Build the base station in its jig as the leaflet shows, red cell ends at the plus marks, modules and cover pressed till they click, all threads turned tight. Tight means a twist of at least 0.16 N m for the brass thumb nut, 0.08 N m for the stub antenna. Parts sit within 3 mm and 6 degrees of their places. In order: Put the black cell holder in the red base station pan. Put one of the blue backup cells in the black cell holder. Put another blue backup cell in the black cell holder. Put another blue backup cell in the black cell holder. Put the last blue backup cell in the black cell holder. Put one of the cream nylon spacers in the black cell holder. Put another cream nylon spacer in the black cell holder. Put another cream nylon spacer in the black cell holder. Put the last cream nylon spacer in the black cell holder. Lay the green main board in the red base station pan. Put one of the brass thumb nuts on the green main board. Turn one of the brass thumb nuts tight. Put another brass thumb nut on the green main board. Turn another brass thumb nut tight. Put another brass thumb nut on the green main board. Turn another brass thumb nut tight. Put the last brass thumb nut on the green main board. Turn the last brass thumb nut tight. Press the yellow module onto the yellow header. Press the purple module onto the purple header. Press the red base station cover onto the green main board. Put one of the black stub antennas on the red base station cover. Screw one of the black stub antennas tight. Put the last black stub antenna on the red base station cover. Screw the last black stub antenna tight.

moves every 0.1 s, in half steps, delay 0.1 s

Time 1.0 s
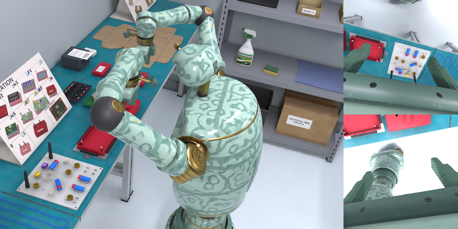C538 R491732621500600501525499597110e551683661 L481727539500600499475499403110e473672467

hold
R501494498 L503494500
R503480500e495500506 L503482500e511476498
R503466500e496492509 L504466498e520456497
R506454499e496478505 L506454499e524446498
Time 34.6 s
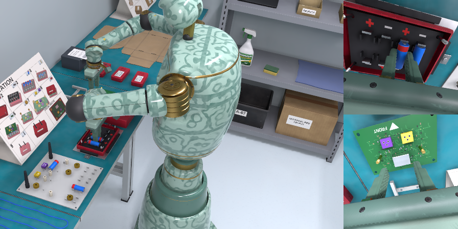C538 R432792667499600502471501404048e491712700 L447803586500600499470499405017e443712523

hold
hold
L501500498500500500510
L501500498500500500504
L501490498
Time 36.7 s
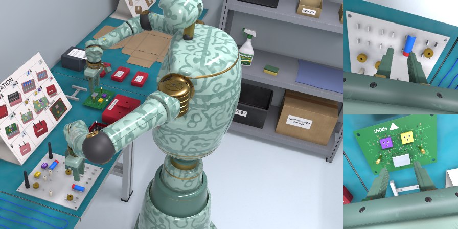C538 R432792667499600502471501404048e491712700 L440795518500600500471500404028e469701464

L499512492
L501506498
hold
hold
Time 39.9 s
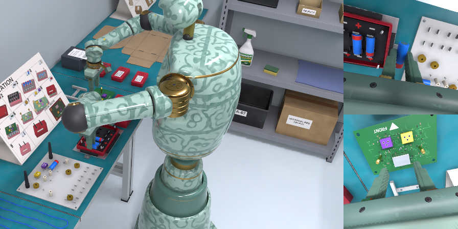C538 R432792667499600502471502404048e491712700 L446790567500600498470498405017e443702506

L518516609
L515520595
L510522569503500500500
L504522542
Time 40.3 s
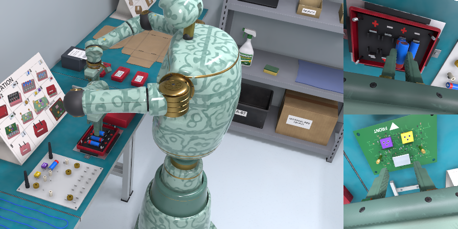C538 R432792667499600502471501404048e491712700 L449794589500600498470498405017e442707526

L502518518
L500508503
L501502498
hold
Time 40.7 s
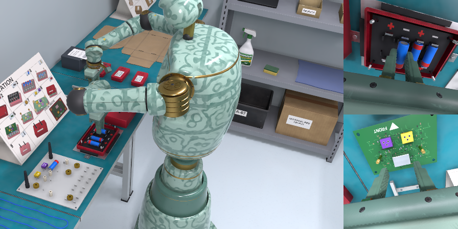C538 R432792667499600502471501404048e491712700 L450797593500600499470500405017e443709528

hold
L498504499
L500510497
L501510498
L500508500
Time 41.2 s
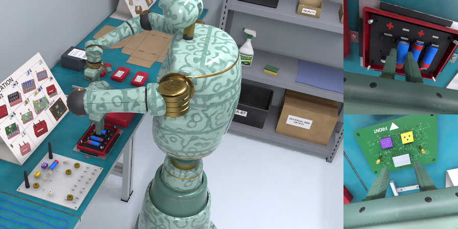C538 R432792667499600502471501404048e491712700 L449799593500600499470499405017e443711528

L500510500
L500512500
L500514500
L501514498
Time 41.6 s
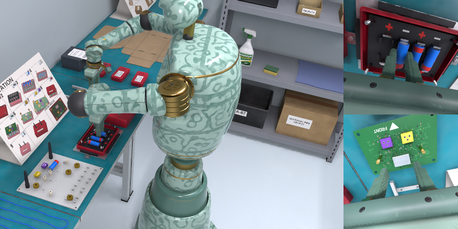C538 R432792667499600502471501404048e491712700 L449802593500600499470499405017e444713529

hold
L500500500
hold
hold
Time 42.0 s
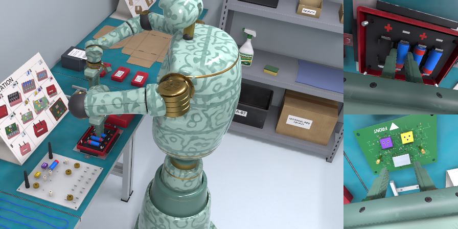C538 R432792667499600502471501404048e491712700 L449803593500600499470500405017e444714529

L501500498500500500510
L501500498500500500504
L500496497
L499482494
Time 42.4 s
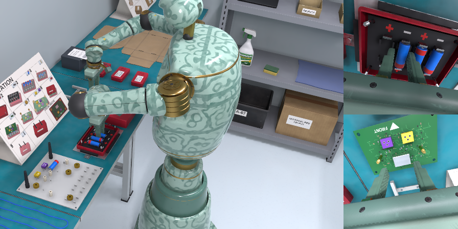C538 R432792667499600502471501404048e491712700 L449803593500600500470500405021e444713529

L496462495500506500500
L482444477500524500500
L466436455500544500500
L444452430500568500500
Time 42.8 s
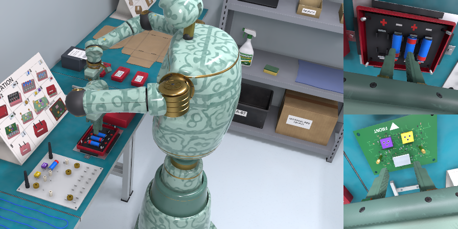C538 R432792667499600502471501404048e491712700 L445792588500600500453500412021e442706521

L430476413500586500507
L423494402499594502500
L421504401499596502500
L423508405497594500500
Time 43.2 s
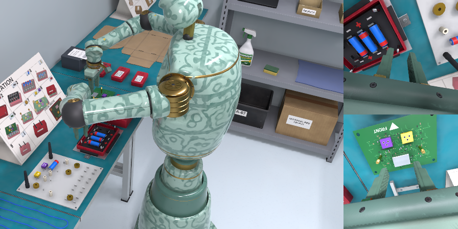C538 R432792667499600502471501404048e491712700 L429789567500600500408500462028e445706502

L426512407497592500500
L434516418499584502500
L442520426499572502500
L459524448500550500500
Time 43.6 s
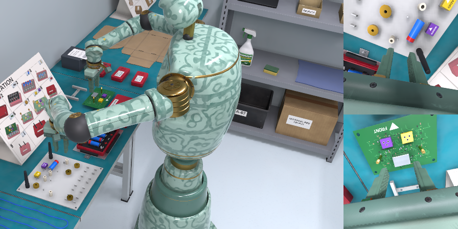C538 R432792667499600502471501404048e491712700 L414793549500600499403501524028e449710492

L477526471500530500500
L490520490500514503500
L498510499
hold
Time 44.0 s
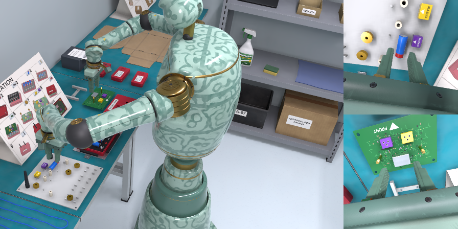C538 R432792667499600502471501404048e491712700 L410797545500600500407500537028e450713491

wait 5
L502498501
hold
L500498500
hold
L500502500
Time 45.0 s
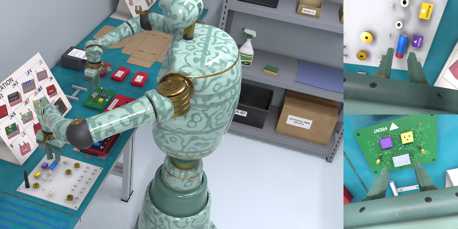C538 R432792667499600502471501404048e491712700 L411797545500600500407500537028e450712491

L500516500500496500500
L500528500
L500532500500496500500
L502528501
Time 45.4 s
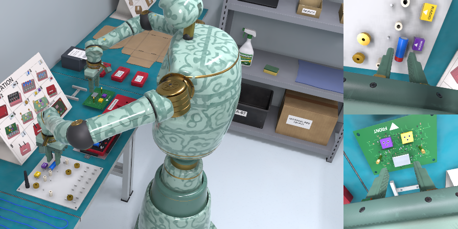C538 R432792667499600502471501404048e491712700 L410803545500600500406500535028e450716493

L500516500
hold
hold
L502498501500500500481
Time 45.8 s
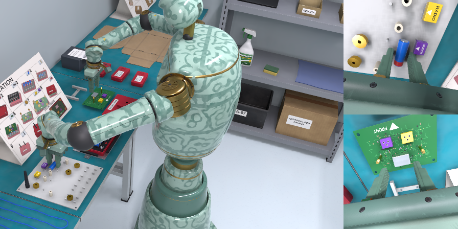C538 R432792667499600502471501404048e491712700 L410805545500600500406500534028e450717494

hold
hold
hold
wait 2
L503484500500502500500
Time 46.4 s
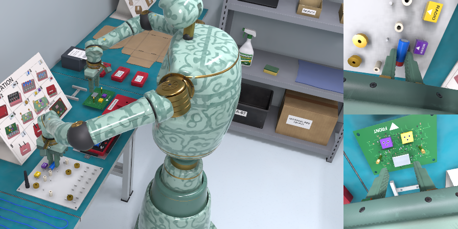C538 R432792667499600502471501404048e491712700 L410805545500600500406500534017e450717494

L506466505500506500500
L520452524500520500500e491470499
L536448546498536499500
L554458569498554499500
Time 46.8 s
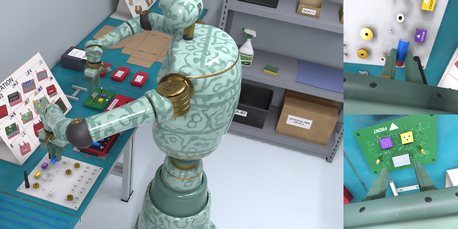C538 R432792667499600502471501404048e491712700 L415795550500600499412500548017e449711493

L565472584500568500500
L572482591500574500500
L574490593500572500500
L572494591501572498500
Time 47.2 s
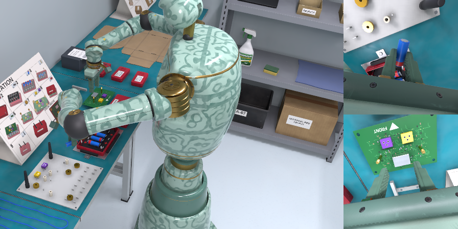C538 R432792667499600502471501404048e491712700 L430791570499600499450500586017e445711503

L572496589501572498500
L570498587500570500500
L566500582500566500500
L559508575500560500500
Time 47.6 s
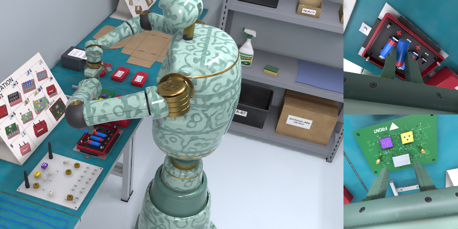C538 R432792667499600502471501404048e491712700 L445791590500600499502501600017e444714520

L549518562500550500500
L536524543501534498500
L518524520503518500500
L507518507
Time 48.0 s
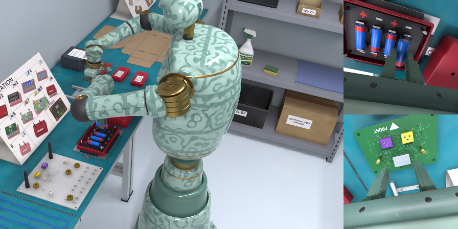C538 R432792667499600502471501404048e491712700 L453796599500600499530501595017e446720530

L502508501
L500504500
hold
hold
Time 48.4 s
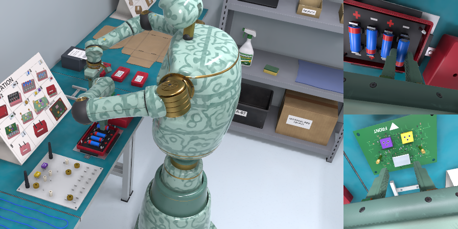C538 R432792667499600502471501404048e491712700 L453797600500600500530500595017e446721530

L501498498
hold
L500504500
L500508500
L501510498
L501508498
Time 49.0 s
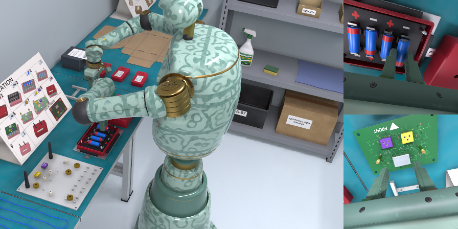C538 R432792667499600502471501404048e491712700 L453798600500600500530500595017e446721530

L502508501
L502510501
L500512500
L501510498
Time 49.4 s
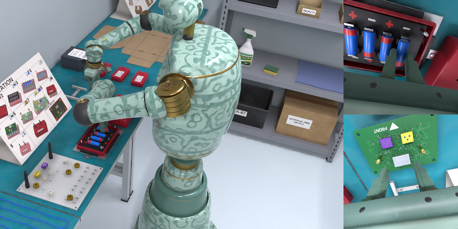C538 R432792667499600502471501404048e491712700 L453801600500600500530500595017e447723531

hold
L500500500
L500500500
hold
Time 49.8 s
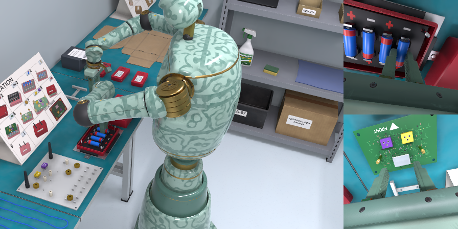C538 R432792667499600502471501404048e491712700 L453802600500600500530500595017e447724531

L500500500500500500510
L500500500500500500504
L500498497
L499484494
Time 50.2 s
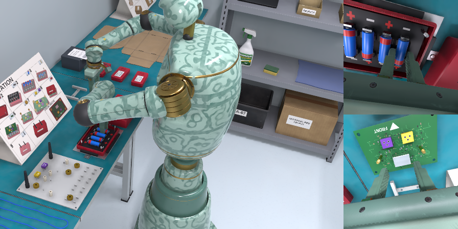C538 R432792667499600502471501404048e491712700 L453802600500600500530500595021e447724531

L496468492
L483454473
L469448448
L455460423
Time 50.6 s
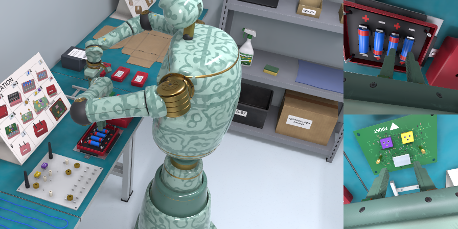C538 R432792667499600502471501404048e491712700 L449793594500600500530500595021e444717524

L445476406
L439488400
L439496400
L443500405
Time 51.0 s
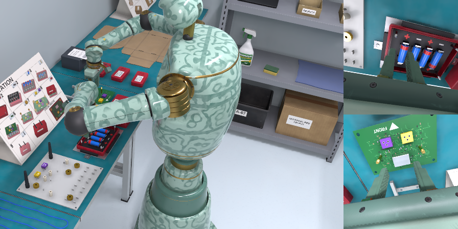C538 R432792667499600502471501404048e491712700 L436789572500600500530500595021e446713503

L445502409
L451508418499500502500e520490445
L457514427499500502503
L470518449
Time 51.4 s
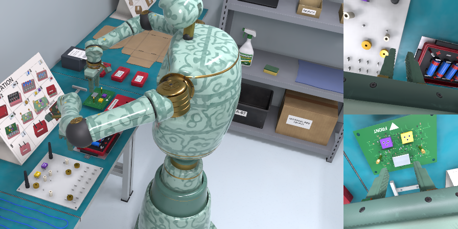C538 R432792667499600502471501404048e491712700 L425791553500600500530500595024e451712490

L484522471
L491516489
L498508496
hold
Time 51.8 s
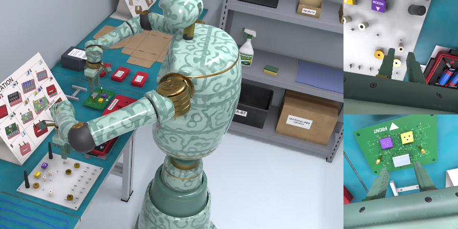C538 R432792667499600502471501404048e491712700 L422795550500600500530500595024e452714488

L502500501
hold
L500500500
L501502498
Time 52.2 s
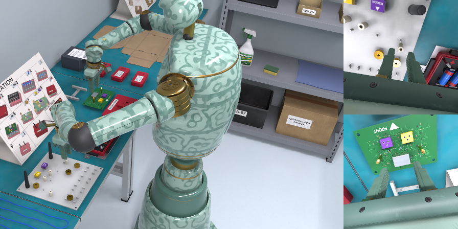C538 R432792667499600502471501404048e491712700 L422795550500600499530501595024e452714488

L500516500
L502530501
L502534501
L500528500
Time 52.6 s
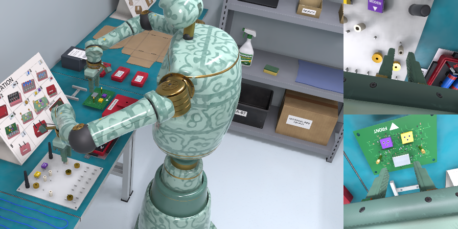C538 R432792667499600502471501404048e491712700 L422801550500600499530501595024e452717490

L500516500
hold
hold
L500498500500500500476
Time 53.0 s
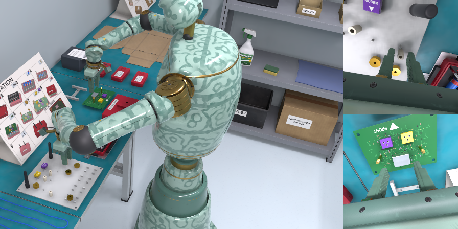C538 R432792667499600502471501404048e491712700 L422803550500600499530500595024e452718490

hold
hold
hold
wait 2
L504482505
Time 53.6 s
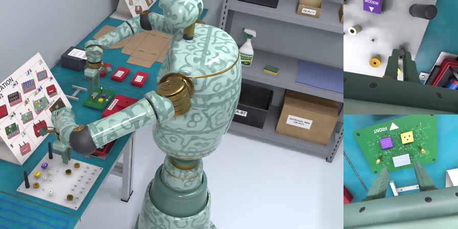C538 R432792667499600502471501404048e491712700 L422803550500600499530500595011e452718490

L509464514
L523454544
L536452573
L543460588
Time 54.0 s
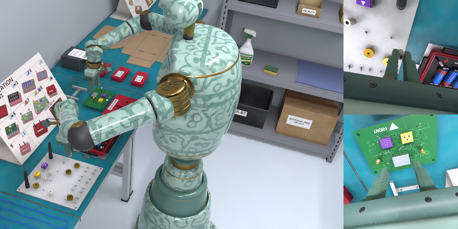C538 R432792667499600502471501404048e491712700 L427794559500600500530500595011e449714494

L543472588
L534488569
L521500542
L512504521
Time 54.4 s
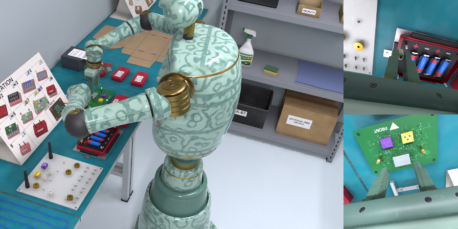C538 R432792667499600502471501404048e491712700 L434790574500600499530501595011e446714506

L504504505
hold
L500500500
hold
hold
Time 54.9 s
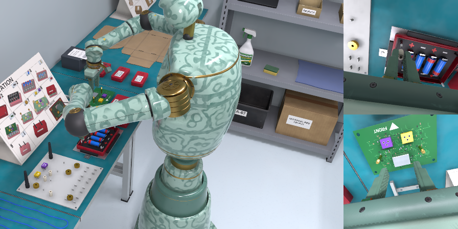C538 R432792667499600502471501404048e491712700 L434791575500600499530501595011e446714507

L494500501
L488502503500502500500
L490506503
L497508500
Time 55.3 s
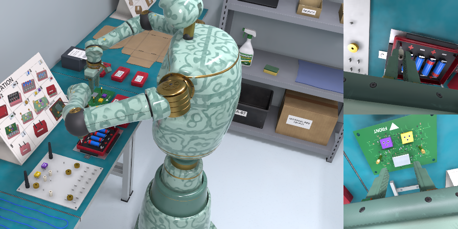C538 R432792667499600502471501404048e491712700 L432792576500600499531501595011e446715508

L501512498
L501514498
L502510501
hold
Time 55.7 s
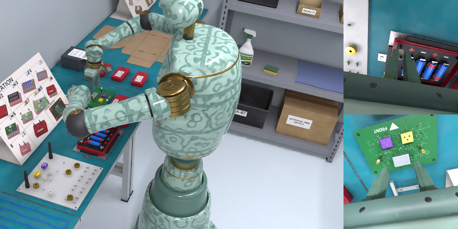C538 R432792667499600502471501404048e491712700 L432795576500600499531501595011e446716508

hold
L501498498
L501500498
L500512500
L500526500
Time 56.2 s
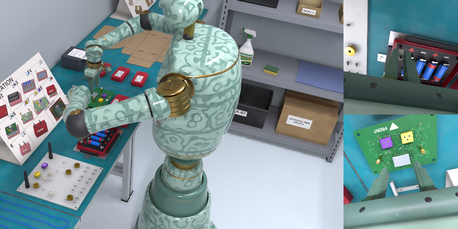C538 R432792667499600502471501404048e491712700 L432796576500600499531501595011e446717508

L500528500
L501524498
L501514498
L500504500500500500510
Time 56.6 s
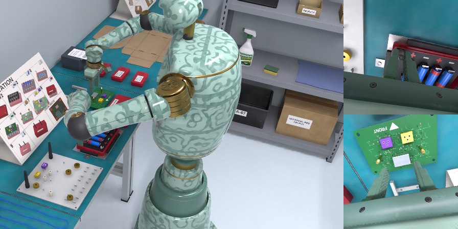C538 R432792667499600502471501404048e491712700 L432801575500600499531501595011e447720509

L500500500500500500508
hold
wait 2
L502498501
hold
